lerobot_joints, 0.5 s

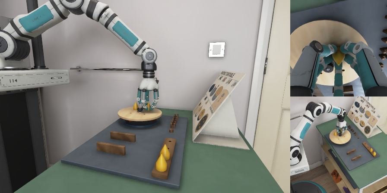R joints -32 50 82 0 49 87, 590 332 82, 0 0 -100, 57 -82 0, 23, tips 0 -19 146, 18 -6 146, 11 16 146, -11 15 146, -18 -6 146. Torso joints 666. Base. Camera 928 -368 288, -45 87 -19, 89 46 0
{"j1.pos": -31.9, "j2.pos": 49.5, "j3.pos": 81.7, "j4.pos": 0.3, "j5.pos": 48.8, "j6.pos": 86.8, "grip.pos": 14, "thumb_x.pos": 0.0, "thumb_y.pos": -19.5, "thumb_z.pos": 145.9, "index_x.pos": 18.5, "index_y.pos": -6.4, "index_z.pos": 146.3, "middle_x.pos": 11.1, "middle_y.pos": 15.9, "middle_z.pos": 145.9, "ring_x.pos": -11.4, "ring_y.pos": 15.3, "ring_z.pos": 146.2, "little_x.pos": -18.2, "little_y.pos": -6.0, "little_z.pos": 146.1, "t1.pos": 665.9, "forward.pos": 0.0, "left.pos": 0.0, "turn_left.pos": 0.0}

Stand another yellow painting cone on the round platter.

{"j1.pos": -31.9, "j2.pos": 50.0, "j3.pos": 81.4, "j4.pos": 0.3, "j5.pos": 48.6, "j6.pos": 86.8, "grip.pos": 15, "thumb_x.pos": 0.0, "thumb_y.pos": -20.6, "thumb_z.pos": 146.0, "index_x.pos": 19.5, "index_y.pos": -6.4, "index_z.pos": 146.3, "middle_x.pos": 11.2, "middle_y.pos": 16.9, "middle_z.pos": 145.9, "ring_x.pos": -11.5, "ring_y.pos": 16.3, "ring_z.pos": 146.2, "little_x.pos": -19.3, "little_y.pos": -6.1, "little_z.pos": 146.2, "t1.pos": 665.9, "forward.pos": 0.1, "left.pos": 0.0, "turn_left.pos": 0.0}
